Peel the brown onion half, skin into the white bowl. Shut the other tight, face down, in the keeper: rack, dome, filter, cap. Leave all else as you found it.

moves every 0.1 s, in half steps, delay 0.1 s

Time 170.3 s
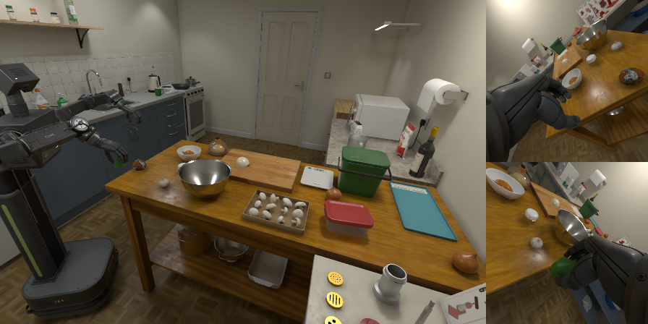C528 R364626486511599502598489519038t513519604i518572607m504568606r489568602l477569592e299592415 L335622608520598495405521524036t513485605i518437605m504437605r489436602l477434592e243603656

B540565473
B541566473
B542567472
B542567472
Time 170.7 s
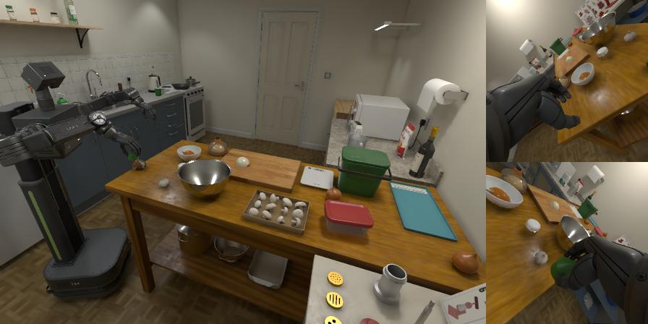C528 R372626505511599501599489511038t513519604i518572607m504568606r489568602l477569592e302592438 L353622629520598493407521531036t513485605i518437605m504437605r489436602l477434592e265603683

B541567472
B541566472
B540565472
B540564473
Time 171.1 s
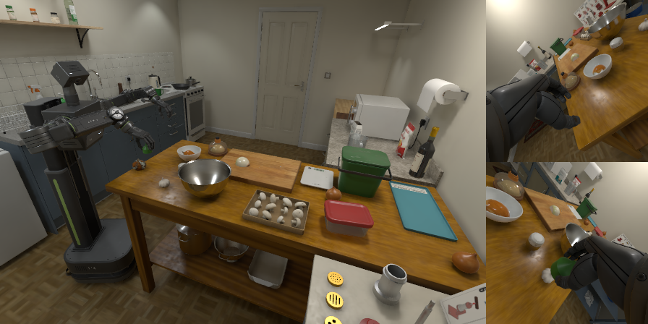C528 R382626524511599500599489504038t513519604i518572607m504568606r489568602l477569592e307592463 L373622649519598491410521538036t513485605i518437605m504437605r489436602l477434592e289603710

B538562474
B537560475
B535557476
B533554478
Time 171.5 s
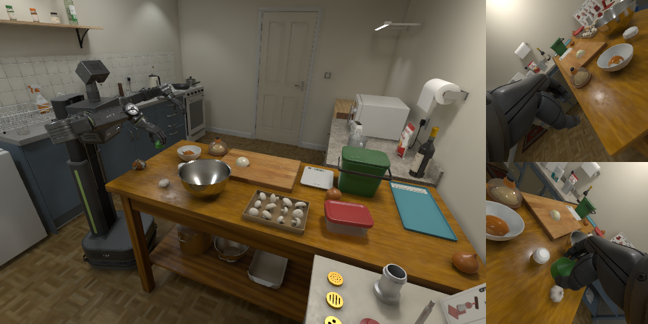C528 R392626540511599499599489496038t513519604i518572607m504568606r489568602l477569592e313592485 L393622665518598490413521545036t513485605i518437605m504437605r489436602l477434592e314603732

B531551479
B529547480
B527543482
B523539484
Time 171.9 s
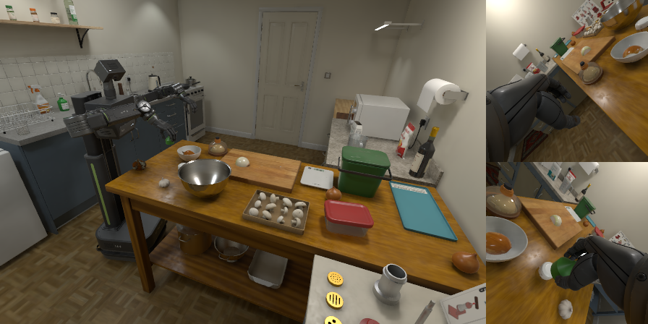C528 R402626553511599499599489490038t513519604i518572607m504568606r489568602l477569592e319592503 L410622678518598489416521550036t513485605i518437605m504437605r489436602l477434592e336603750

B520535486
B518530487
R495498498500500500500 B515525489
B512519492
